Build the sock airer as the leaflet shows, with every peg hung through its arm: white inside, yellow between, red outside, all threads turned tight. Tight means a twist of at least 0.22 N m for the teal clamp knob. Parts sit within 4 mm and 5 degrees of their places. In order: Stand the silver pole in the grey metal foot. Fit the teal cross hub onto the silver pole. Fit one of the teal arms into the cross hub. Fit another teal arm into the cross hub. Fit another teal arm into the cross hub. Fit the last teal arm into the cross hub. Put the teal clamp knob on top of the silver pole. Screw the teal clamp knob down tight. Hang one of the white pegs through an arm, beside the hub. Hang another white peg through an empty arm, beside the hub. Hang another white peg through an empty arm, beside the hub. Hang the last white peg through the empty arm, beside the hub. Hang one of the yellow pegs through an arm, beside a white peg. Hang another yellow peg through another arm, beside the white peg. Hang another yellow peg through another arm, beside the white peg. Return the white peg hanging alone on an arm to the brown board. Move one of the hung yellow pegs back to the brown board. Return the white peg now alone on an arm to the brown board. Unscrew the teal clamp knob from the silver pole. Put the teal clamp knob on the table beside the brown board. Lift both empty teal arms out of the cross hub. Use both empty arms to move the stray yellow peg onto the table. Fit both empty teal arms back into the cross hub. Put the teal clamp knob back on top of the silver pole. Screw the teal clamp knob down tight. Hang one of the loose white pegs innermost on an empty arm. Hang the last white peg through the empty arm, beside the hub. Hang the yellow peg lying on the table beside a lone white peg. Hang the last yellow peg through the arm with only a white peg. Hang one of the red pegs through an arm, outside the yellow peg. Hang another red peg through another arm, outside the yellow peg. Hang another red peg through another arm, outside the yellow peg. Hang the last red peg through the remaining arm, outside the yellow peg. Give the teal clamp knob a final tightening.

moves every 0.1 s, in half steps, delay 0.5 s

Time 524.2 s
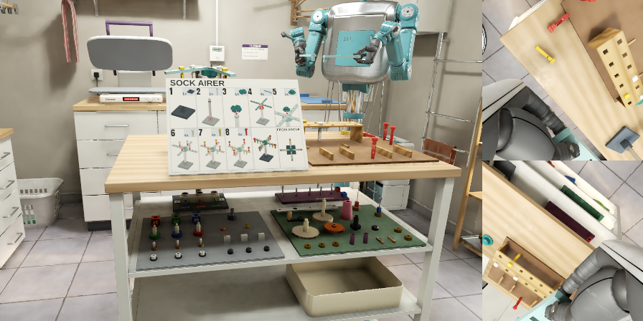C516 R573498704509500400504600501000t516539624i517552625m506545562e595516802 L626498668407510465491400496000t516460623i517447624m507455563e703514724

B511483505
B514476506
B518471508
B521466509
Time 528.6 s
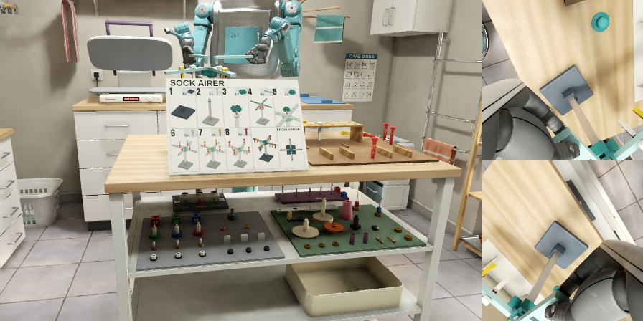C516 R447502652540503409504600505000t516539624i517552625m506545562e436514755 L506501634421513440492401489000t516460623i517447624m507455563e560513715

hold
hold
R500498500503500501500 L501504502
R503498501504500499500 L501508502501500502500
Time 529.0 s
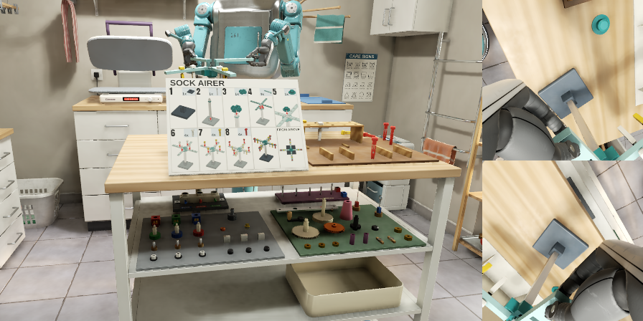C516 R449504651541504409505600506000t516539624i517552625m506545562e437514753 L506503633421514440492401489000t516460623i517447624m507455563e561512715

R503502501 L501508502
R502506499 L501508502
R500506500 L500506500
R501506502 L500506500
R501506502 L500506500
R500504500 L501506502
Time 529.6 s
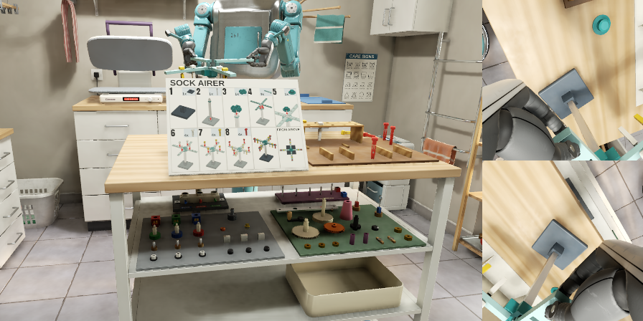C516 R449504650541505409505600508000t516539624i517552625m506545562e437513753 L507504633421514440492401488000t516460623i517447624m507455563e561513715

hold
hold
hold
R501508502 L501508497500502500500
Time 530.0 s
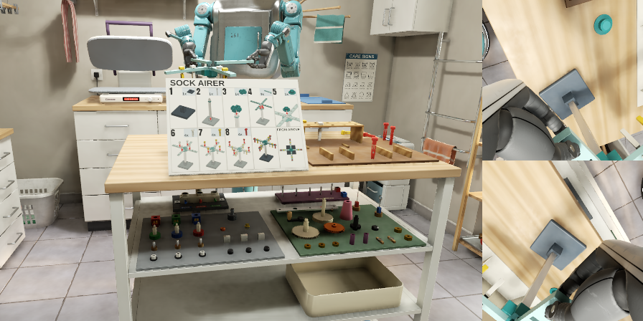C516 R449505651541506409505600508000t516539624i517552625m506545562e438513753 L507506633421513440492401488000t516460623i517447624m507455563e561513716

R502516503502502499500 L501514497499504498500
R502520503 L502518499
R502520503498502501500 L501518502497502499500
R502518506493500500500 L502518506494500502500
